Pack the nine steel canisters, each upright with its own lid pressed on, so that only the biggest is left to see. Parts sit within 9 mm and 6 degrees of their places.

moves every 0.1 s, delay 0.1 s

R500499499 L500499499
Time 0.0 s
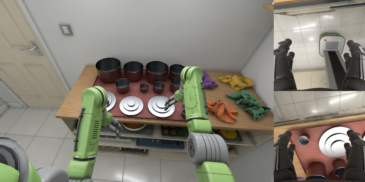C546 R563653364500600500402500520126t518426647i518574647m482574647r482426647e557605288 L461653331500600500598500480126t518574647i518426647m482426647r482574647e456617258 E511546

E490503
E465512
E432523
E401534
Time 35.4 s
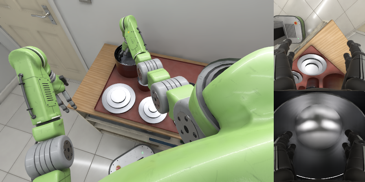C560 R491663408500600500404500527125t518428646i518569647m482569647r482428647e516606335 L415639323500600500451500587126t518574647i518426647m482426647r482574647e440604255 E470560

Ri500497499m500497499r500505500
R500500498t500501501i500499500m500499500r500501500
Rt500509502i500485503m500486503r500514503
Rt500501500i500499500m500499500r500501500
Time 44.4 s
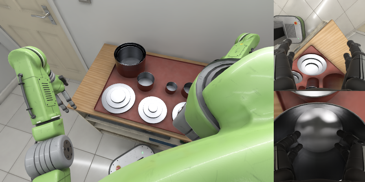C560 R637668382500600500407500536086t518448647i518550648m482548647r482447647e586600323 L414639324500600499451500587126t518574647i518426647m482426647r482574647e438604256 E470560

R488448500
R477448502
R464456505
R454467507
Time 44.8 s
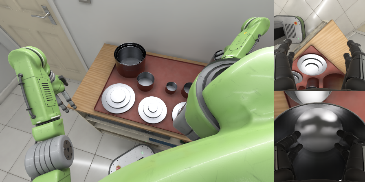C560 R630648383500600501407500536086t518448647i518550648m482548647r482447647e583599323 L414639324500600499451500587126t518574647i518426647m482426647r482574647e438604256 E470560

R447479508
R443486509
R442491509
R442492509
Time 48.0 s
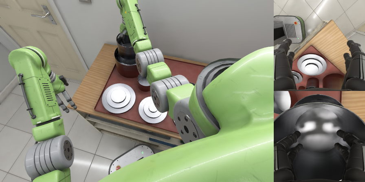C560 R491634408500600500407500536086t518448647i518550648m482548647r482447647e515596338 L415639323500600499451501587126t518574647i518426647m482426647r482574647e440604255 E470560

R502498497
hold
hold
Re500478497
Re500478497
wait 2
R500501498
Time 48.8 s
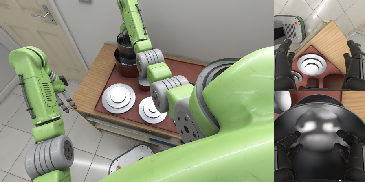C560 R491634408500600500407500536086t518448647i518550648m482548647r482447647e515596338 L415639323500600500451500587126t518574647i518426647m482426647r482574647e440604255 E470560

R499507498
R499516498
R500524498
R501532498
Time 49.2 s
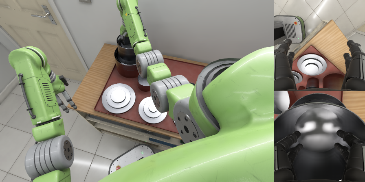C560 R491638408500600500407500536086t518448647i518550648m482548647r482447647e515598338 L415639323500600500451500587126t518574647i518426647m482426647r482574647e440604255 E470560

R500537498
R500539498
R500537498500500500500
R500531498
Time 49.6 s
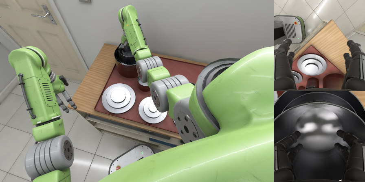C560 R491656408500600500407500536086t518448647i518550648m482548647r482447647e516606336 L415639323500600500451500587126t518574647i518426647m482426647r482574647e440604255 E470560

R500523498
R500516498
R501511498
R501507498
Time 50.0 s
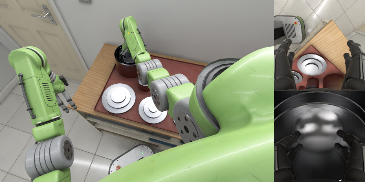C560 R491666408500600500407500536086t518448647i518550648m482548647r482447647e516607335 L415639323500600500451500587126t518574647i518426647m482426647r482574647e440604255 E470560

R500505498
R500502498
hold
hold
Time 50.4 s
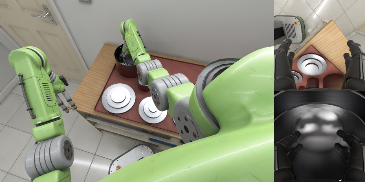C560 R491669408500600500407500536086t518448647i518550648m482548647r482447647e516608335 L415639323500600500451500587126t518574647i518426647m482426647r482574647e440604255 E470560

hold
Rt500506500i500498499m500498500r500505500
hold
Ri500497499
Rt500503500r500505500
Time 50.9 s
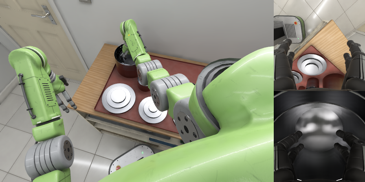C560 R491668408500600500407500536078t518453647i518547647m482546647r482451647e516608335 L415639323500600500451500587126t518574647i518426647m482426647r482574647e440604256 E470560

R500500498t500503500i500492500m500492500r500508500
Rt500513499i500478498m500477497r500522498
Rt500498500i500499500m500499500r500501500
Rt500497500i500507500m500508500r500495500
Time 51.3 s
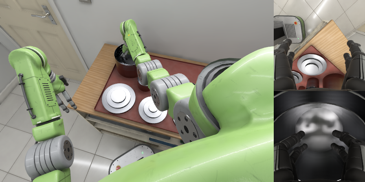C560 R491669408500600500407500536057t518461647i518534646m482533646r482464646e516607335 L415639323500600500451500587126t518574647i518426647m482426647r482574647e440604256 E470560

Rt500494500
Rr500495500
hold
hold
hold
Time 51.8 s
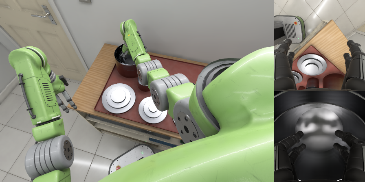C560 R491669408500600500407500536074t518455647i518545646m482545647r482455647e516608335 L415639323500600500451500587126t518574647i518426647m482426647r482574647e440604256 E470560

hold
R501493499t500505500i500494500m500494500r500506500
R501485499t500511500i500489500m500489500r500511500
R500472498t500512500i500488500m500488500r500512500
R500461497t500512500i500488500m500488500r500512500
R500450498t500512500i500488500m500488500r500512500
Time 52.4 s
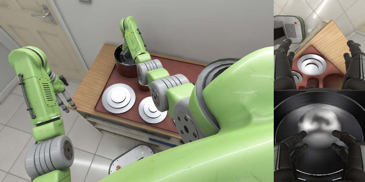C560 R491661408500600500407500536053t518466647i518535647m482535647r482465647e516606335 L415639323500600499451500587126t518574647i518426647m482426647r482574647e440604255 E470560

R504447497t500512500i500488500m500488500r500512500
R517456491t500513500i500488500m500488500r500512500
R532470484t500505500m500491500
R544486479t500507498i500490497m500490497r500510497
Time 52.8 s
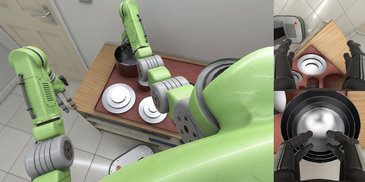C560 R494643407500600501407500536027t518479647i518523647m482523647r482478647e517603336 L415639323500600499451501587126t518574647i518426647m482426647r482574647e440604256 E470560

R550496476t500503500i500498500m500498500r500502500 L501499498
R552502475t500502499i500497499m500497499r500503499
R552503475t500509497i500487496m500487496r500513496
R551504475t500501501i500500501m500499501r500501501
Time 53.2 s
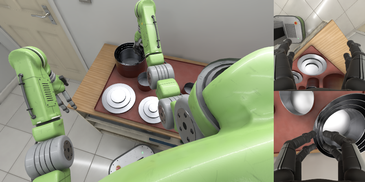C560 R515640397499600501407499536014t518485646i518515646m482515646r482485646e530606324 L415639323500600499451501587126t518574647i518426647m482426647r482574647e439604256 E470560

R551504476t500502500i500498500m500498500r500502500
R551504476t500496502i500505503m500505503r500495503
R552503476m500503501r500497501
R552503475i500502501
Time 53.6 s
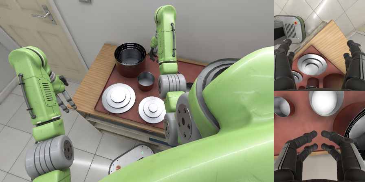C560 R534642389499600501407499536009t518488646i518512646m482512646r482488646e537607316 L415639324500600499451501587126t518574647i518426647m482426647r482574647e439604256 E470560

R552504475
R551504475
R551503476
R550503476
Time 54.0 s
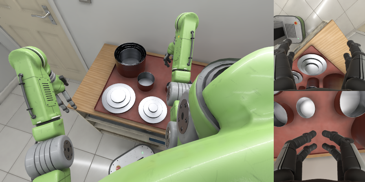C560 R556643379499600500407499536012t518486647i518514647m482514646r482486647e545609307 L415639324500600500451501587126t518574647i518426647m482426647r482574647e439604256 E470560

R550503476
R550504476
R550503476
R550503476
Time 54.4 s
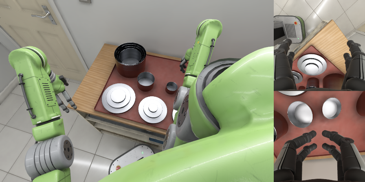C560 R580645368499600500407499536012t518486647i518514647m482514646r482486647e553609301 L415639324500600500451500587126t518574647i518426647m482426647r482574647e439604256 E470560

R550503476
R549503476
R549503476
R549502477
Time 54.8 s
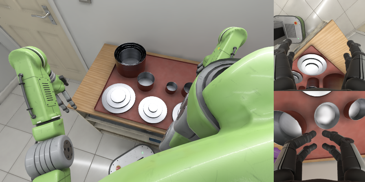C560 R599647359499600500407499536012t518486647i518514647m482514646r482486647e558609299 L415639324500600500451500587126t518574647i518426647m482426647r482574647e439604256 E470560

R548503477
R543507479
R535513482
R520514489
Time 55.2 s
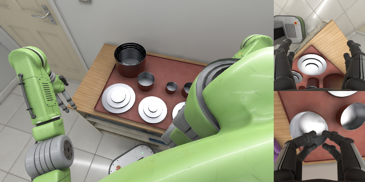C560 R621650349499600500407499536012t518486647i518514647m482514646r482486647e569610298 L415639324500600500451500587126t518574647i518426647m482426647r482574647e439604256 E470560

R507513495
R500507498
hold
R499499499
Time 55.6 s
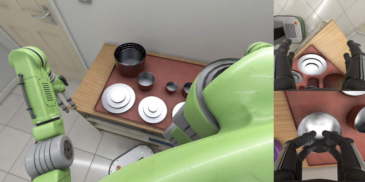C560 R625655348500600500407500536012t518486647i518514647m482514646r482486647e569612298 L415639324500600500451500587126t518574647i518426647m482426647r482574647e439604256 E470560

hold
hold
hold
hold
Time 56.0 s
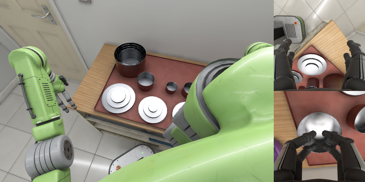C560 R625655348500600500407500536012t518486647i518514647m482514646r482486647e570612298 L415639324500600500451500587126t518574647i518426647m482426647r482574647e439604256 E470560

R499499499
R499500499
R499500499
R499499499
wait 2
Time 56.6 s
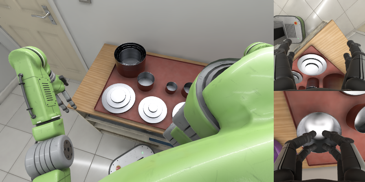C560 R625655348500600500407500536012t518486647i518514647m482514646r482486647e570612298 L415639324500600500451500587126t518574647i518426647m482426647r482574647e439604256 E470560

R500502499t500494500i500506500m500506500r500495500
R500507498r500494500
R499513498r500495500
R500519498
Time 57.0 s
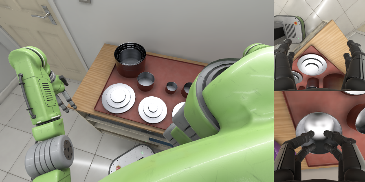C560 R625657348500600500407500536022t518481647i518519647m482519646r482481647e569613298 L415639324500600500451500587126t518574647i518426647m482426647r482574647e439604256 E470560

R500526499
R500530499
R499528499
R499523499
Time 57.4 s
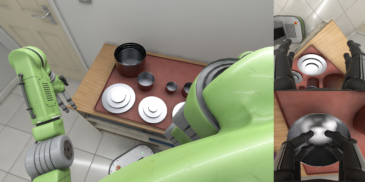C560 R624669348500600499407500536024t518480647i518520647m482520646r482480647e569619297 L415639324500600500451500587126t518574647i518426647m482426647r482574647e439604256 E470560

R500515498
R500509498
hold
hold
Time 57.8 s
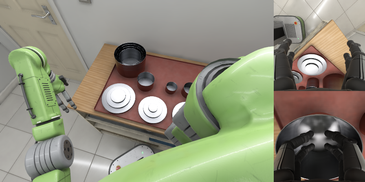C560 R624675348500600500407500536024t518480647i518520647m482520646r482480647e568622296 L415639324500600500451500587126t518574647i518426647m482426647r482574647e439604256 E470560

hold
Rt500497500i500506500m500506500r500494500
hold
Rt500496500
Rt500494500i500507500m500508500r500497500
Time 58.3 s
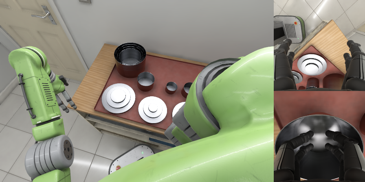C560 R624675348500600500407500536027t518480646i518522646m482522646r482476646e568622296 L415639324500600499451500587126t518574647i518426647m482426647r482574647e439604256 E470560

Rt500492500i500509500m500510500r500495500
Rt500490500r500493500
Rt500487500r500491500
Rt500484501m500511501r500490500
Rt500482501r500490500
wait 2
R499493499
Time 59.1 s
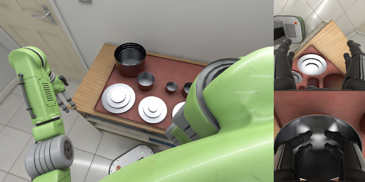C560 R625675348500600500407500536027t518476647i518519646m482520647r482473646e568622296 L415639324500600500451500587126t518574647i518426647m482426647r482574647e439604256 E470560

R499485499
R497472500
R492460502
R483454507
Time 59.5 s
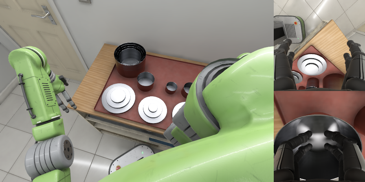C560 R623667348500600500407500536027t518476647i518519646m482520647r482473647e568620296 L415639324500600499451500587126t518574647i518426647m482426647r482574647e439604256 E470560

R473456511
R462465516
R455475519
R451484521
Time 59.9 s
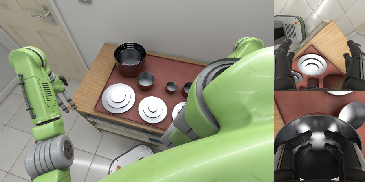C560 R611651354501600500407501536027t518476647i518519646m482520647r482473647e564613298 L415639324500600499451500587126t518574647i518426647m482426647r482574647e439604256 E470560

R449488522
R449490522
R449491521
R449491521
